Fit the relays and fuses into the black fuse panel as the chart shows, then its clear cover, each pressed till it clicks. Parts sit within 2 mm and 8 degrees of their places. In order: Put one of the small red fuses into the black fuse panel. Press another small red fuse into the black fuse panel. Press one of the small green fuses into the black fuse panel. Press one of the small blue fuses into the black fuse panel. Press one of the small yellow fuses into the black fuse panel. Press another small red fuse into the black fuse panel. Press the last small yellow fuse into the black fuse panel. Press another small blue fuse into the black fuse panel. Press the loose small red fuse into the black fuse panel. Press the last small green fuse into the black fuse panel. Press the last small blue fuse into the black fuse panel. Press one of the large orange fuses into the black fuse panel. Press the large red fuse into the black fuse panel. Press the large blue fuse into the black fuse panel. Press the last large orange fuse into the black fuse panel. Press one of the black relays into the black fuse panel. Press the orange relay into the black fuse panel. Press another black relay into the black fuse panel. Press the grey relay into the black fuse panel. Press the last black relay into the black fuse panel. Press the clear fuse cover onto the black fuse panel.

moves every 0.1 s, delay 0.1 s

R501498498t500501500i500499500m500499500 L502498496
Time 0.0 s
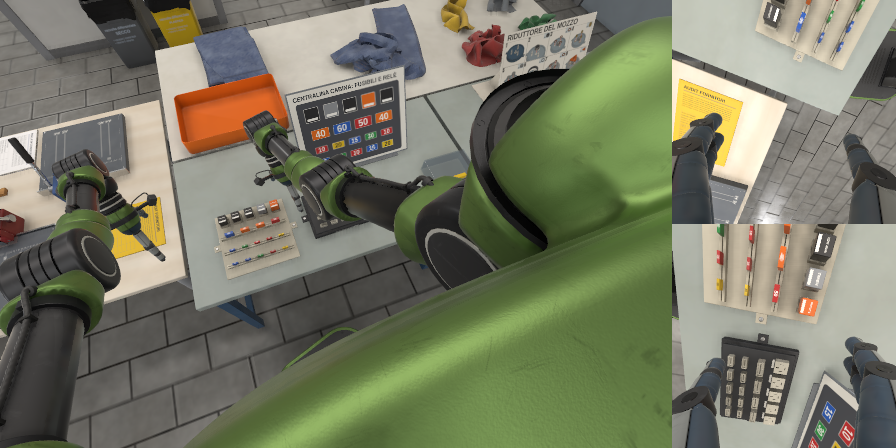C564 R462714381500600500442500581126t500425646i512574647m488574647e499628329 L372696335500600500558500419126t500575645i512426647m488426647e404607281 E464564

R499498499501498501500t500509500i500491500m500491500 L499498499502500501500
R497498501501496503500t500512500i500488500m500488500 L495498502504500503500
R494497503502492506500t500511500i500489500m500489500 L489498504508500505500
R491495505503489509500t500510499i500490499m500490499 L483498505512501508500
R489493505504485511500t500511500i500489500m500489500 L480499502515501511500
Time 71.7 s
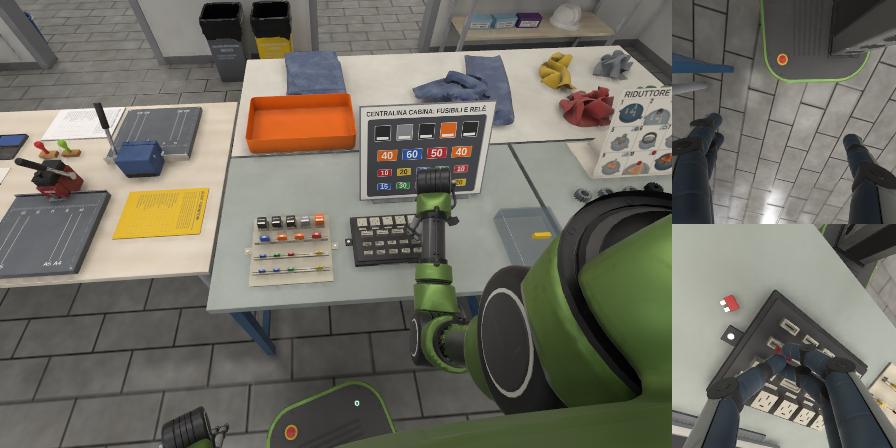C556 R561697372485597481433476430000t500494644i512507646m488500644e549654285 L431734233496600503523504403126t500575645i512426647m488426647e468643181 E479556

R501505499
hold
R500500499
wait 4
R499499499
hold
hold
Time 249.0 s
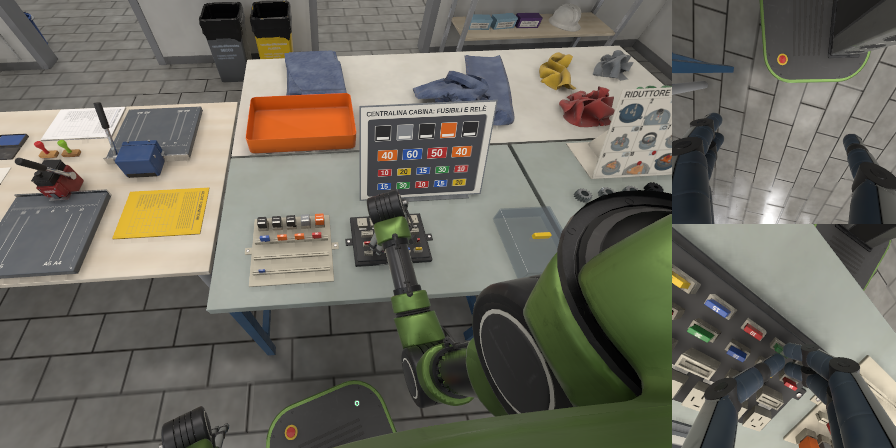C556 R533701363487599490435484426004t500489644i512510646m488509646e545657271 L431734233496600503523504403126t500575645i512426647m488426647e468643181 E479556

R498484499t500497501i500503501
R494482498
R483485497
R470488495
R456494493
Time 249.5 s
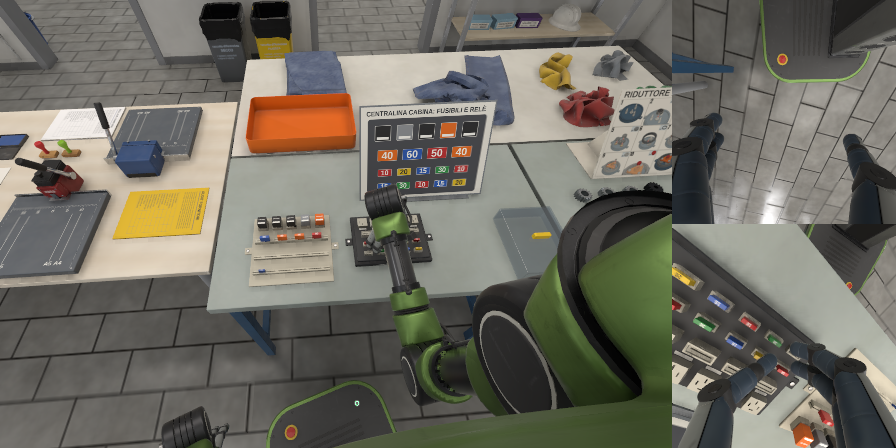C556 R531695362487599490435484426014t500484646i512515647m488514647e544657273 L431734233496600503523504403126t500575645i512426647m488426647e468643181 E479556

R446497491
R439499489
R435499488
R433499488
R432499489
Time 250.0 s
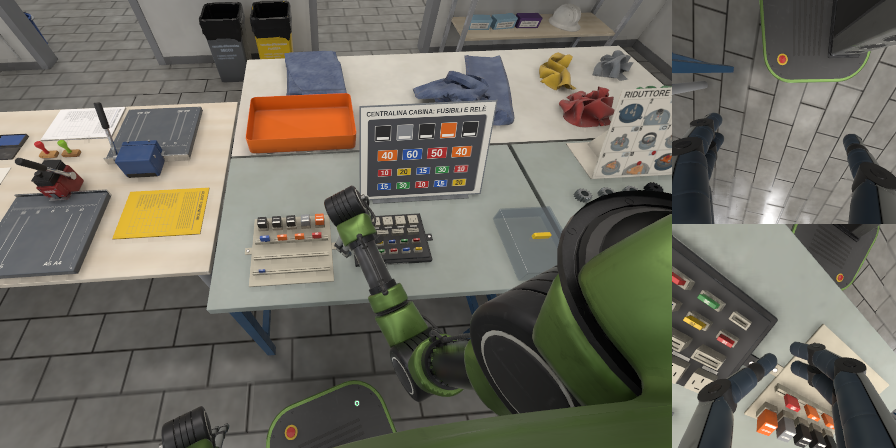C556 R507694359487599490435484426014t500484646i512515647m488514647e541656275 L431734233496600503523504403126t500575645i512426647m488426647e468643181 E479556

R432500488
R432500488
R433500488
R433499488
R433499488
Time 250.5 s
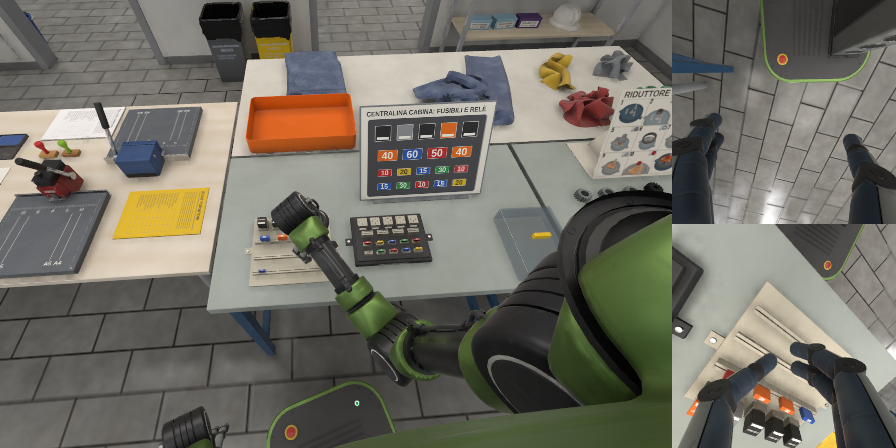C556 R479694354488599490435485426014t500484646i512515647m488514647e531654282 L431734233496600503523504403126t500575645i512426647m488426647e468643181 E479556

R433499488
R434501489
R437503489
R450513491
R465523493
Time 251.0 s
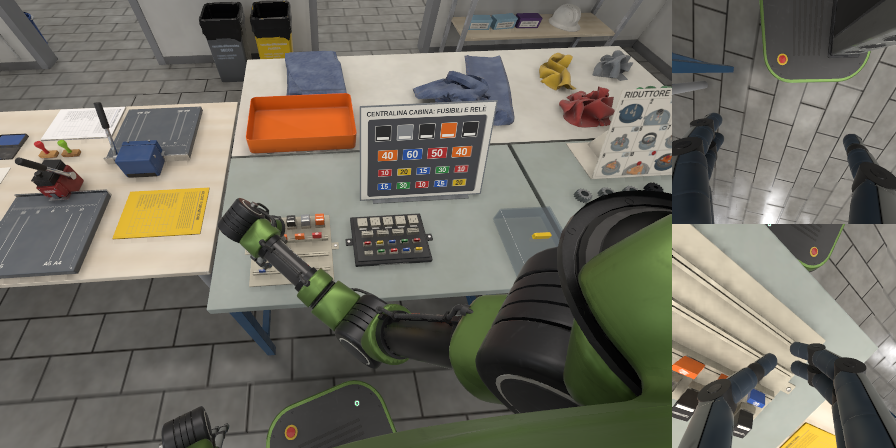C556 R452695350488599490435484426014t500484646i512515647m488514647e516648288 L431734233496600503523504403126t500575645i512426647m488426647e469643181 E479556

R481529496
R492527498
R499520499
R501512499
R501506499
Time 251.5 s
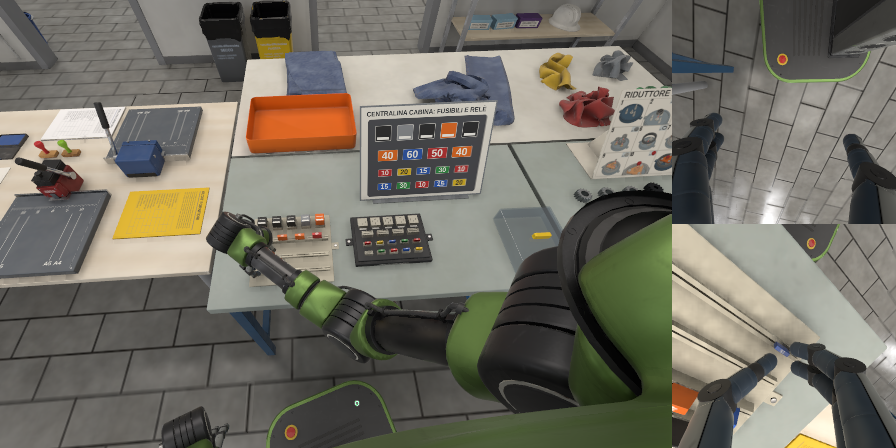C556 R445704349487599490435484426014t500484646i512515647m488514647e510645290 L431734233496600503523504403126t500575645i512426647m488426647e469643181 E479556

hold
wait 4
R502499500
hold
hold
R502499499
